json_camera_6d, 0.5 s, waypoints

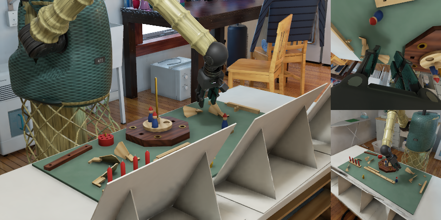R 154 -44 1791, -8 63 77, -93 24 -29, 38. Base. Camera 702, -2 -94 -34
{"arm": {"position": [0.154, -0.044, 1.791], "rotation": [0.363, 0.736, -0.571, -0.929, 0.235, -0.287], "gripper": 0.038}, "base": [0.000, 0.000, 0.000]}

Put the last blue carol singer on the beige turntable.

{"arm": {"position": [0.224, -0.025, 1.780], "rotation": [0.212, 0.890, -0.402, -0.960, 0.114, -0.255], "gripper": 0.038}, "base": [0.000, 0.000, 0.000]}
